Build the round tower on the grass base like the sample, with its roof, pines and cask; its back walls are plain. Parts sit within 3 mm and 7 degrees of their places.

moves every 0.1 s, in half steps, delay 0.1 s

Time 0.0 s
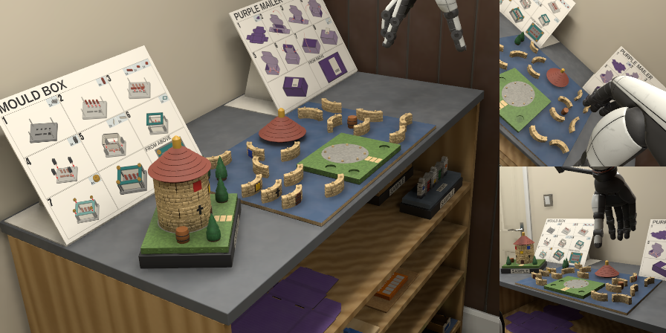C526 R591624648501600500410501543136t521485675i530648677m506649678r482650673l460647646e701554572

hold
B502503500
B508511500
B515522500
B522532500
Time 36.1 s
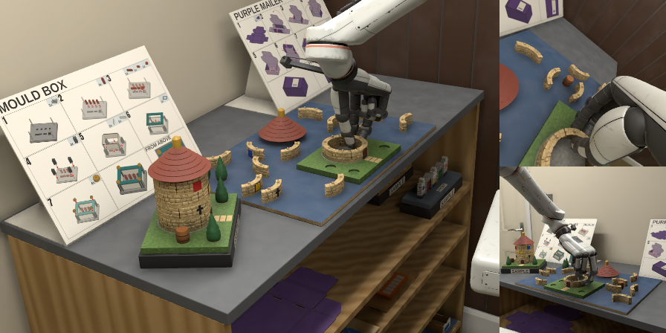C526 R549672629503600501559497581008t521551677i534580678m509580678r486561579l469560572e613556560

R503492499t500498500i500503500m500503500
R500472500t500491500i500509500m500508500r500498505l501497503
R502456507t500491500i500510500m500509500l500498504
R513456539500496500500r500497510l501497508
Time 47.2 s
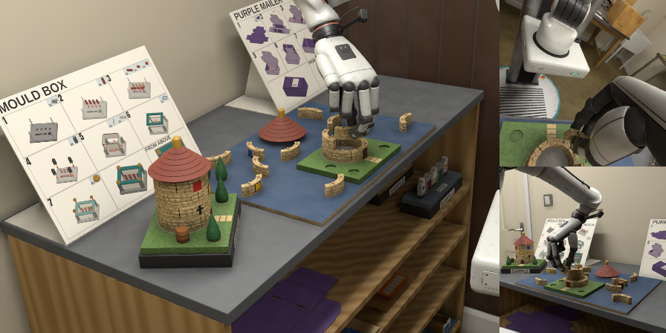C526 R548657608500600500542500409006t521551676i534578678m509579678r486561579l469559572e605561574

R501514503496504500500
R502526505491506501500
R502530507494504500500
R500524504
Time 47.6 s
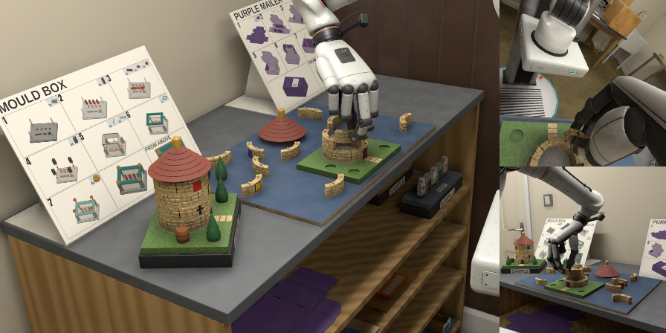C526 R548660609500600497540497408006t521551676i534578678m509579678r486561579l469559572e604563576

R501518503
R502512501
R502508501
R503504499
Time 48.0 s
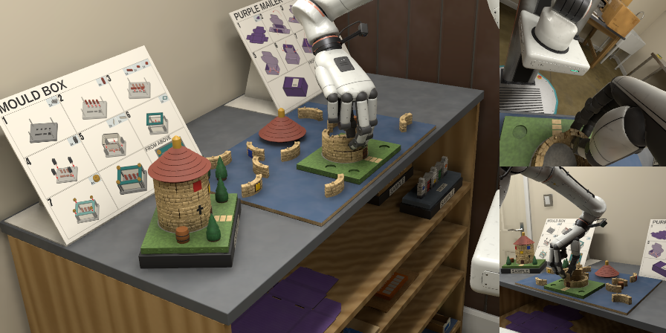C526 R547665610501600496539496408006t521551676i534578678m509579678r486561579l469559572e602564578

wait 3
Rt501506499i499496499m500497499
R502502501t499500500i500499500m500499500
Rt500499500i500501500m500501500
Rt500499500i500502500m500502500
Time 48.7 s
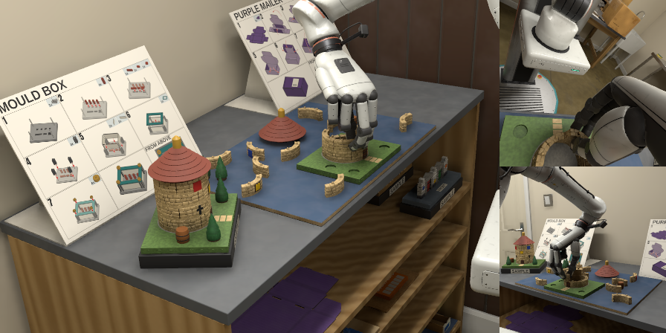C526 R547665610500600496539496408007t521550677i534578679m509579678r486561579l469559572e602564578

R503500499t500498500i500503500m500503500
R501492498t500498500i500503500m500503500
R501472498t500492500i500510500m500509500r500498505l501498504
R498454493499496502500t500492500i500511500m500510500l500498504
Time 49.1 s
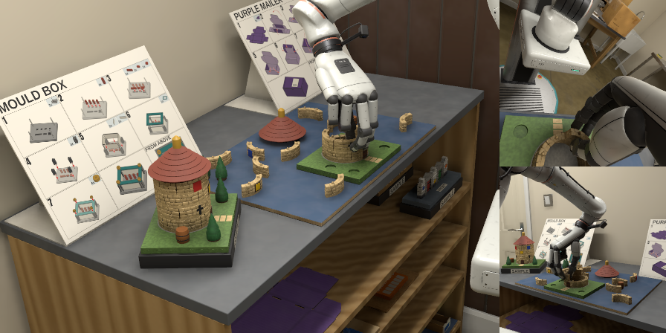C526 R547665610500600496539496408013t521548677i534581679m509582678r486561579l469559572e602564578

R489452466500482500500t500495500r500497510l501497508
R475466437503466499500l500499505
R465496416504456500500r500500505l500500504
R464524409504452500500r500500503l501500502
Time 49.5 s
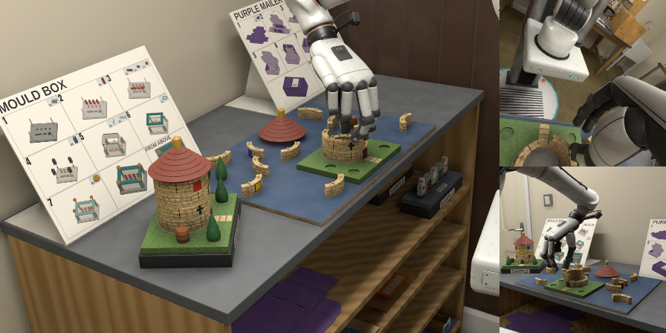C526 R545656603500600497551497414030t521541677i534592679m509592678r486557589l469556580e603562573

R467540413503454499500r500500503l501500502
R470542420502458501500l501500502
R480538445499470502500r500500502l500500502
R489532468499484502500
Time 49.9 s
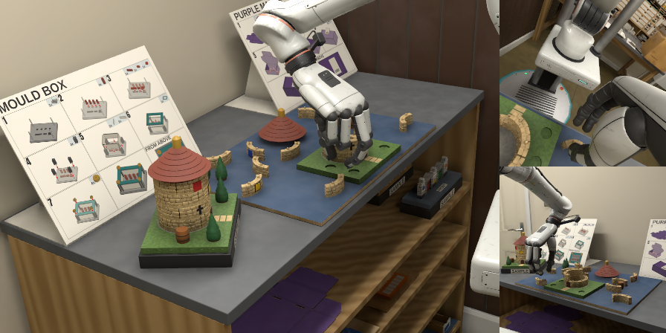C526 R537664584501600500578499437030t521541677i534592679m509592678r486558593l470556582e597563565

R496518488499494502500l500499501
Rl501499501
hold
hold
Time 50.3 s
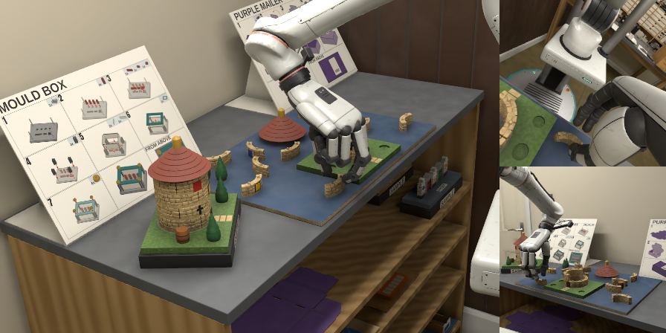C526 R535668580501600501582500443030t521541677i534592679m509592678r486558594l469556584e594564564

R504514501t501503500i500495500m500497500
R504528501t501506500i500493500m500494500
R504528501i500492499
R503518499497500501500t500505500i500492499m500494500
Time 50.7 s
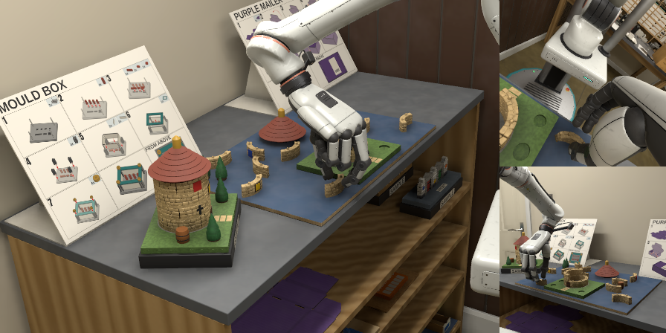C526 R535671580501600500582500443024t521544677i534588679m509589678r486558594l470555584e593564564

R502510501t500504500i500493500m500494500
R502506501t500504500i500495500m500494500
Rt500505500i500494500m500494500
Rt500505500i500498500m500494500
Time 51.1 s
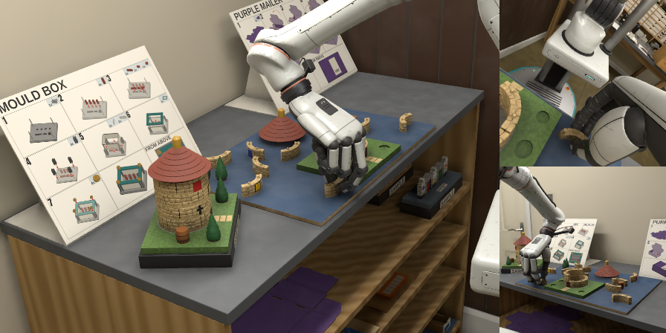C526 R535674580501600499582499443010t522549677i534580679m509582678r486558594l470555584e592565565

Rt499500500m500494500
Rt500505498i499496498m499498498
Rt500510497i498494498m499497497r500500497l500501497
Rt501515495i498493497m499495496r500500496l501500496
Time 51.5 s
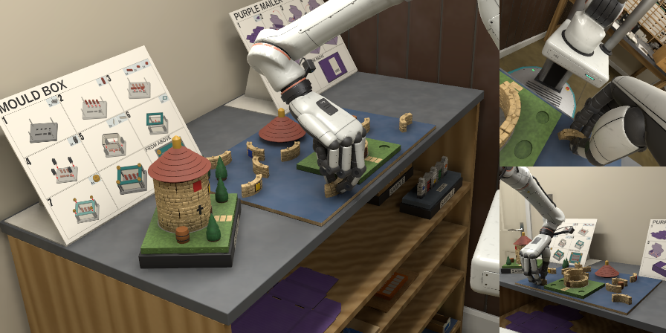C526 R535674580500600499582499443007t522549677i534578679m509578679r486558594l470555584e592565565

Rr500500496l501501496
R502494501i499493498r500500496l501501496
R504472501500498500500r500500496
R503444503500494500500r500500496l500501497
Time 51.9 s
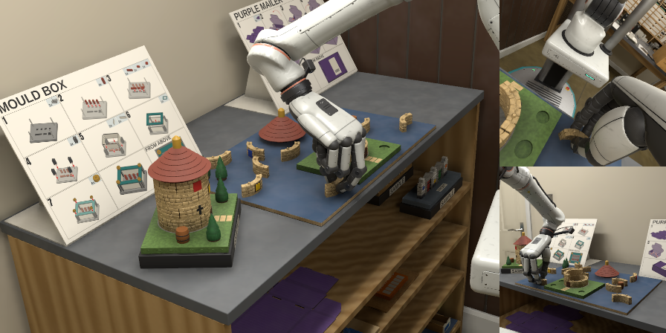C526 R535674580501600499582499443005t521552676i534578678m509578678r486557589l470556580e592565565

R503422514502480501500r500501496l500501497
R506416528502464501500
R507434539501452498500r500501496l500501497
R505462543501446498500
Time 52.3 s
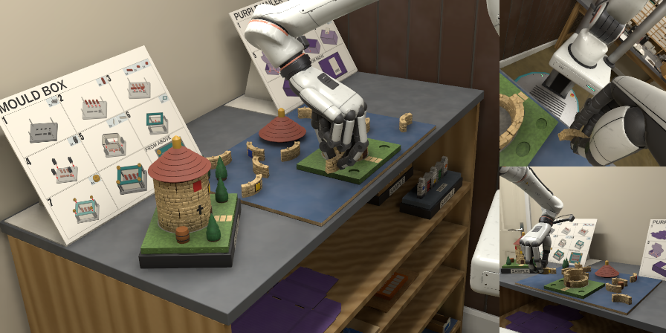C526 R536660583499600500590500456005t521552676i534577679m509578678r486558584l470558576e597562563

R505482543501442498500r499501497l500501497
R505488543503442499500
R506492545503442499500i498492497r499502498l500501499
R506496545503442499500
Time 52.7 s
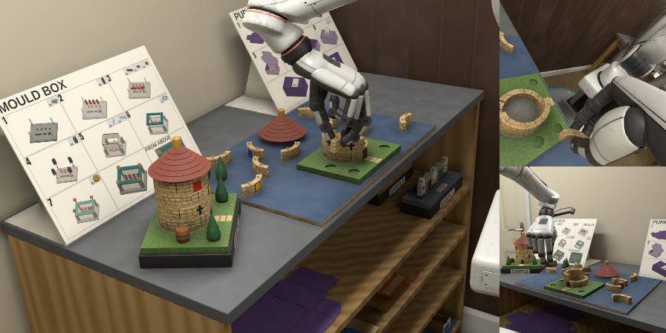C526 R536654592500600499600500496005t521552676i534577679m509578678r486559581l469559573e599561561

R507496543503444499500
R507494543504444500500
R507494543502442501500
R506494545502442501500
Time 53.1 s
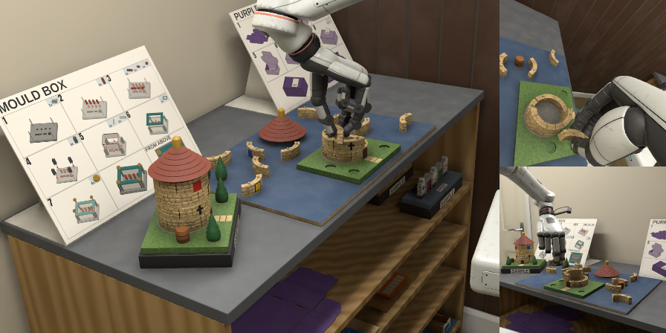C526 R538653602500600499593500538005t521551676i534577678m509578678r486560580l469560572e604559559

R506494545502442501500
R506494545504442501500
R507494543504442501500
R505494543502444501500
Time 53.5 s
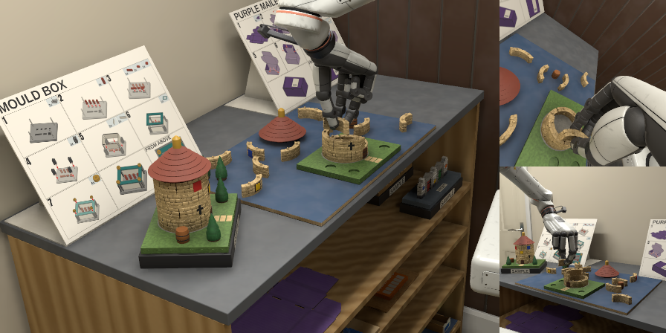C526 R539652612500600499568500573005t521551676i534577678m509578678r486560580l469560572e614555556

R505494544502444501500
R506494545502442501500
R507496543504442501500
R507500543503444503500
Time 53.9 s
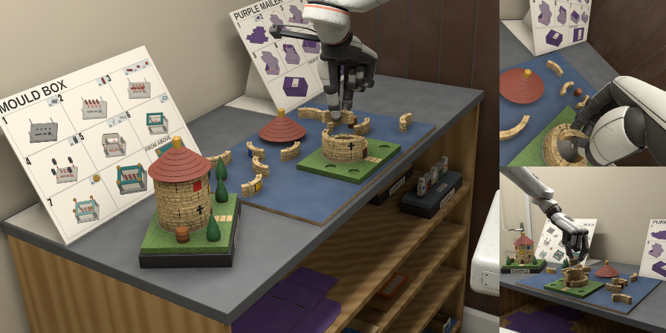C526 R540651621501600499531501595005t521551676i534577678m509578678r486560580l469560572e625553554

R506506541501446503500
R507512539501450503500
R505522527503464503500
R503528516503478503500
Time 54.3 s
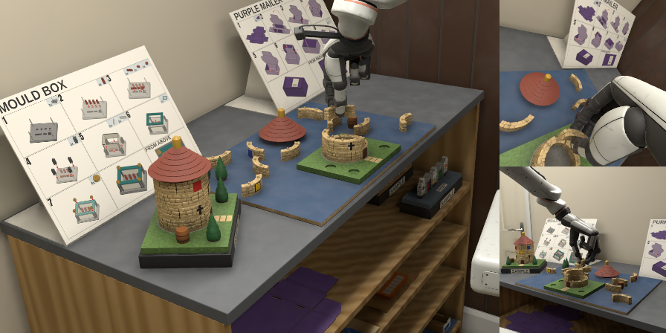C526 R541653630501600499492501600005t521551676i534577678m509578678r486560580l469560572e633553551

R502522507
R502508501502498501500
R503500499
hold
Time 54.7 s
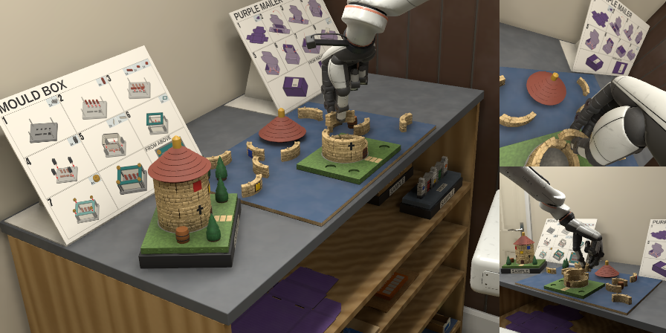C526 R541657632501600500482500598005t521551676i534577678m509578678r486560580l469560572e633553551

Rt503513496r500501499
R501500498505506504500
R501502498511512506500
R503512497509510504500
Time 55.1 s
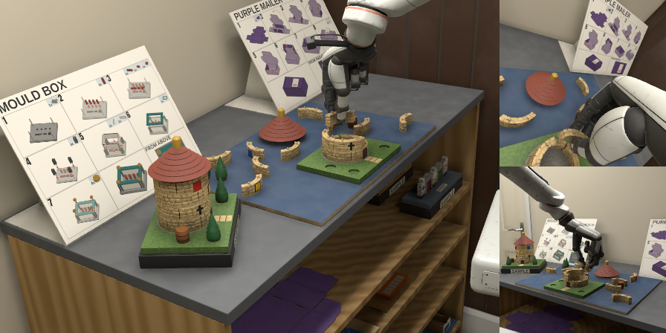C526 R541657632499600501484499599005t521551676i534577678m509578678r486561580l469560572e633553551

R503526497
R501530496
R502526494
R502518494
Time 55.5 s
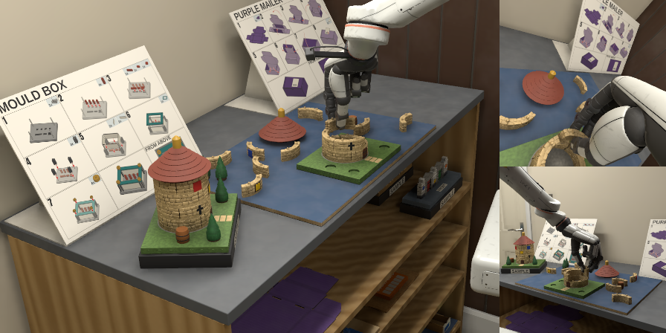C526 R541662632498600506488494599005t521551676i534577678m509578678r486561580l469560572e632553552

R501510498
R500506500
R502506501
hold
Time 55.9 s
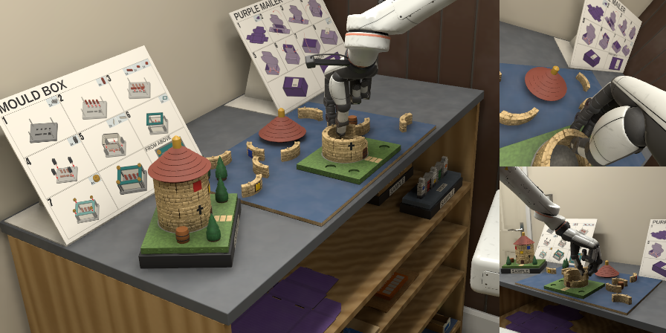C526 R541665631498600506488494599005t521551676i534577678m509578678r486561580l469560572e631553552

hold
Rt501507498i499496498m500497499
R502504501t499500500i500499500m500499500
Rt500499500i500501500m500501500
Rt500498500i500502500m500502500
R503500499t500498500i500503500m500503500
R503492499t500498500i500503500m500503500
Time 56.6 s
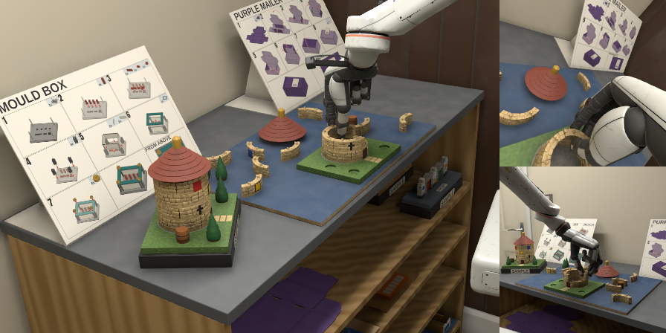C526 R541666631498600506488494599009t521549677i534578678m509579678r486561580l469560572e630553552

R502472501t500492500i500511500m500509500r500497504l501497503
R500454504500496500500t500491500i499512500m500511500r500495505l500498504
R499456525498480499500t500495500r500498509l501497508
R498472544496466499500r500499505l500500505
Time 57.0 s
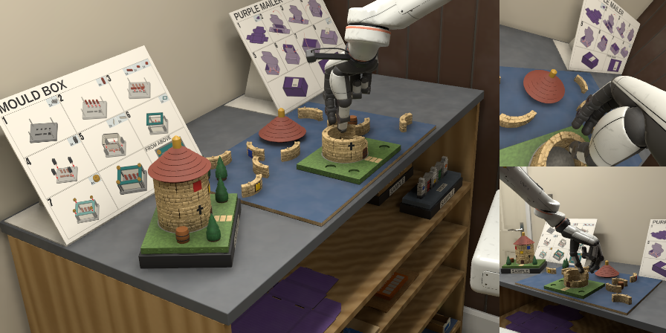C526 R541660632498600506487494599025t521542677i534588678m509588678r486558583l469557575e633553551

R499488553498462499500r500500504l501499503
R500496551500464500500r500500503l500500502
R500502545500466500500r500500503l501500502
R500502540499470502500r500500503l501500502
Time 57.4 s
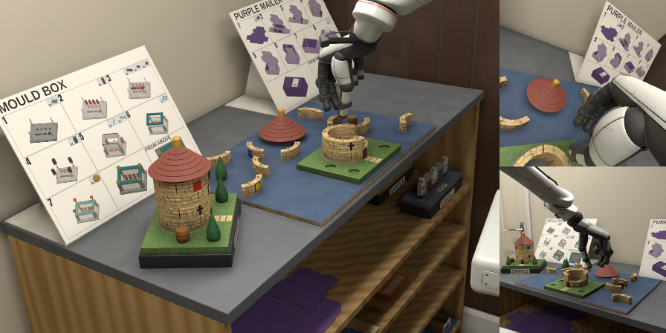C526 R541657641499600503462497592030t521541677i533592678m509592678r486557589l469556580e633553552

R501504537499474502500r500500503l501500502
R502504535500478500500l500500502
R501506530500480500500l500499502
R500504528500480500500
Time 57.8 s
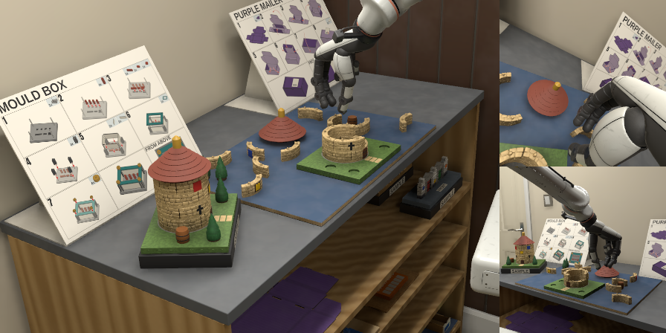C526 R540658649499600501443499582030t521541677i533592678m509592678r486557593l470556583e630553556

R500504528500480500500
R500506528502480501500
R500508528502480501500
R500508528500480500500
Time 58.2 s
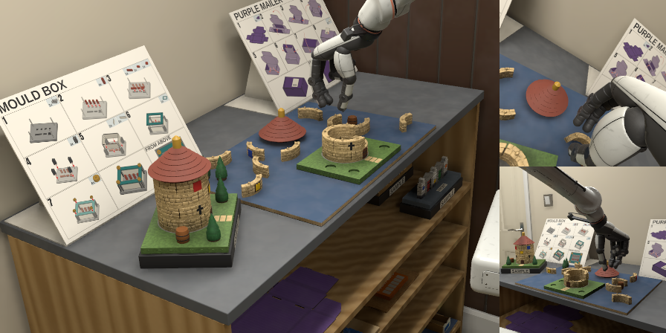C526 R540660655499600501431499573030t521541677i533592678m509592678r486557593l469555584e626554561

R499508530498478499500
R499512530500478500500
R500516528500478500500
R501520526500478500500
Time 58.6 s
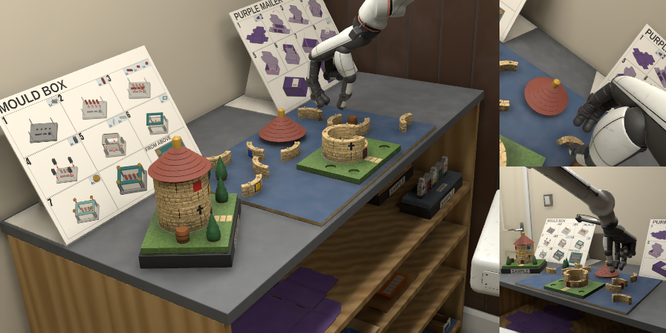C526 R539662662500600500420500560030t521541677i533592678m509592678r486557593l469555584e623555568

R501526520500484500500
R502528511500492500500
R500518504500496500500
hold
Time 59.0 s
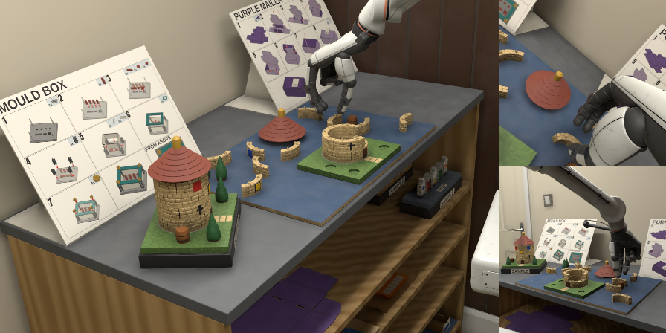C526 R540668666501600499413501550030t521541677i533592678m509592678r486557593l469555584e619558575

hold
hold
hold
R501514496t500503500i500496500m500497500
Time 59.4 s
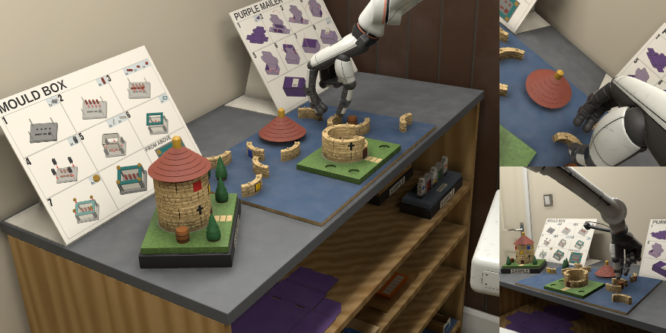C526 R539668666500600499413501549030t521541677i533592678m509592678r486557593l469555584e619558576

R501528496t500505500i500493500m500495500
R501530496t500505500m500495500
R501520498502502501500t500505500i500493500m500495500
R501512498t500504500i500493500m500495500
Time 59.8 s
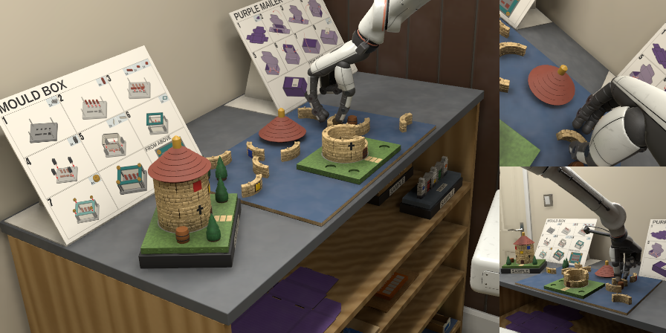C526 R539673666500600499413501549021t521545677i533586679m509588678r486557593l469555584e618559578

R501504498t500504500i500493499m500495500
R503500499t500505500i500493499m500495500
Rt500505500i500494500m500495500
Rt500499500i500499500m500495500
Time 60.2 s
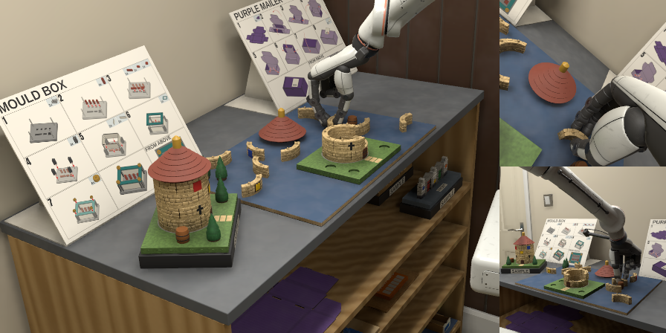C526 R539675666500600500413500550009t521550677i534579678m509582678r486557593l469555584e618559578

Rm500494499
Rt501506499i499496499m500498499
Rt501513497i499494498m500499498r500501497l501501498
Rt501517496i499492498m499497498r500500496l501501496
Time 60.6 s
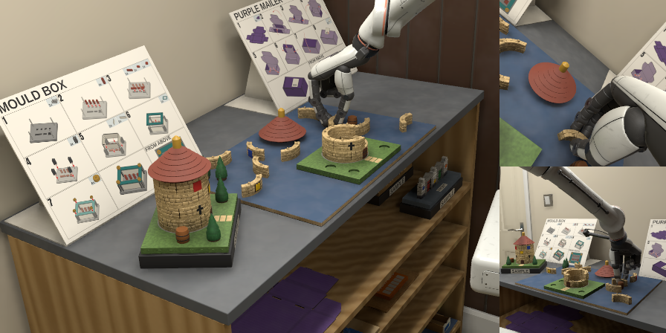C526 R539675666500600500413500550008t521549677i534578679m509577678r486557593l469555584e618559578

R501496498t502516495i498492497m499495497r500500496
R501472498r500500496l501501496
R501448498500502500500t502514496i498491497r500500496l501501497
R503430493500512500500r500501496l501501497
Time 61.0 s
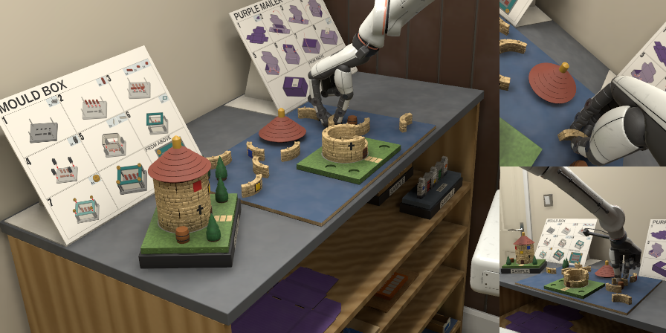C526 R540673666500600500413500550005t521552677i534577679m509579678r486557589l470557580e618559577

R506430485500520500500r500501496l500501497
R507446481500524500500
R507464481500526500500r500501496l500501497
R506478483500526500500
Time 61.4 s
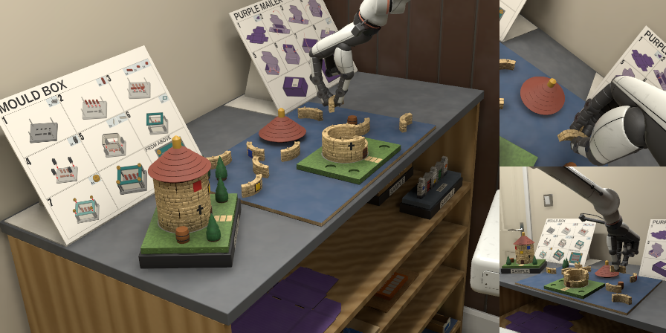C526 R540659664500600500421500561005t521552677i534577679m509579678r486558584l470558576e623555568

R505484481500526500500r499501497l500501497
R507488481499526497500
R506492483499526497500t503514496r499502498
R506494483500526500500
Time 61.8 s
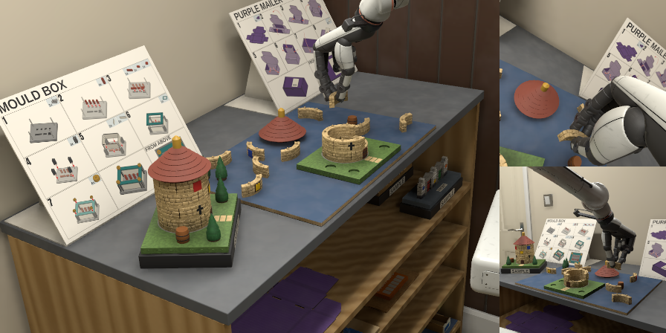C526 R542656660500600500435500576005t521552677i534577679m509579678r486559581l469559573e626554562

R505496481500526500500
R505496481500526500500
R507498481501528498500
R508498479499532497500
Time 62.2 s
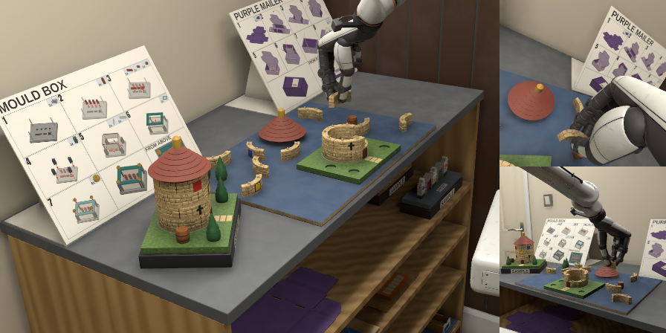C526 R543655656499600500451500587005t521552677i534577679m509579678r486560580l469559572e628553558

R508496478498534499500
R510498474500540500500
R511500470501546498500
R510500467499550497500
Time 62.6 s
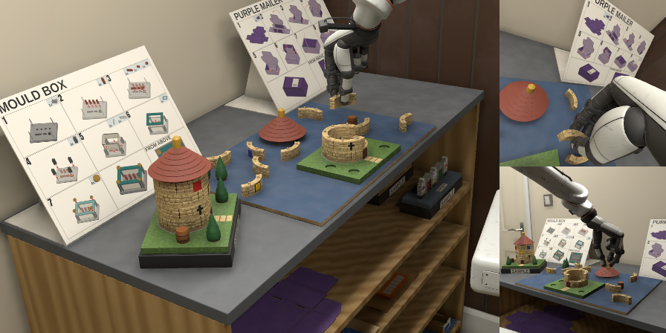C526 R545655651499600500476500597005t521552677i534577679m509579678r486560580l469559572e629553555

R511498466498554499500
R513500464498556499500i497490496m500495498r500501499
R513500464499554497500
R513500464497556497500
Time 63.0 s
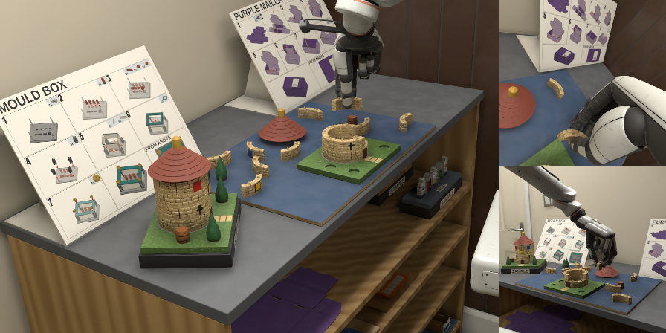C526 R547654644499600501515499599005t521552677i534577679m509579678r486560580l469559572e627553555

R512500464496556499500
R512502462496554499500
R512502462497554497500
R513500464497556497500
